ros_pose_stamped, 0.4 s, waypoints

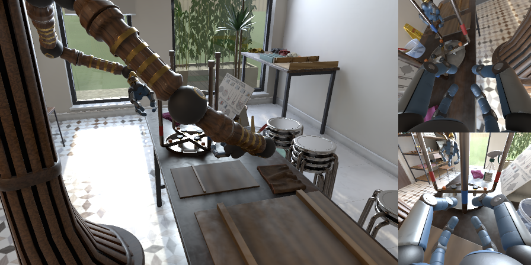R 625 -237 117, 1 97 -26, 71 -19 -68, 55, tips 0 -37 178, 37 0 179, 0 37 179, -37 0 179. L 518 242 148, -2 -82 -57, -94 -18 28, 56, tips 0 37 179, 38 0 178, 0 -38 179, -37 0 179. Base. Camera -158 -1164 685, 54 74 -40, 81 -59 1
right_pose: {position: {x: 0.6245, y: -0.2374, z: 0.1173}, orientation: {x: -0.735, y: -0.301, z: -0.236, w: 0.560}}
right_gripper: {position: 0.0547}
right_thumb: {thumb_x: 0.0000, thumb_y: -0.0372, thumb_z: 0.1784}
right_index: {index_x: 0.0373, index_y: -0.0003, index_z: 0.1786}
right_middle: {middle_x: 0.0001, middle_y: 0.0371, middle_z: 0.1787}
right_ring: {ring_x: -0.0374, ring_y: 0.0000, ring_z: 0.1787}
left_pose: {position: {x: 0.5180, y: 0.2425, z: 0.1479}, orientation: {x: 0.722, y: -0.516, z: 0.260, w: 0.381}}
left_gripper: {position: 0.0556}
left_thumb: {thumb_x: 0.0000, thumb_y: 0.0375, thumb_z: 0.1785}
left_index: {index_x: 0.0381, index_y: 0.0002, index_z: 0.1784}
left_middle: {middle_x: -0.0003, middle_y: -0.0377, middle_z: 0.1788}
left_ring: {ring_x: -0.0375, ring_y: -0.0003, ring_z: 0.1788}
base: {forward: 0.0000, left: 0.0000, turn_left: 0.000}

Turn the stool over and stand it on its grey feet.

right_pose: {position: {x: 0.6236, y: -0.2258, z: 0.1138}, orientation: {x: -0.735, y: -0.300, z: -0.236, w: 0.561}}
right_gripper: {position: 0.0551}
right_thumb: {thumb_x: 0.0000, thumb_y: -0.0369, thumb_z: 0.1784}
right_index: {index_x: 0.0368, index_y: -0.0003, index_z: 0.1782}
right_middle: {middle_x: -0.0003, middle_y: 0.0376, middle_z: 0.1783}
right_ring: {ring_x: -0.0372, ring_y: 0.0000, ring_z: 0.1780}
left_pose: {position: {x: 0.6222, y: 0.2052, z: 0.1200}, orientation: {x: 0.755, y: -0.327, z: 0.222, w: 0.524}}
left_gripper: {position: 0.0552}
left_thumb: {thumb_x: 0.0000, thumb_y: 0.0376, thumb_z: 0.1785}
left_index: {index_x: 0.0382, index_y: 0.0002, index_z: 0.1783}
left_middle: {middle_x: -0.0005, middle_y: -0.0375, middle_z: 0.1788}
left_ring: {ring_x: -0.0376, ring_y: -0.0003, ring_z: 0.1787}
base: {forward: -0.0001, left: 0.0002, turn_left: 0.001}
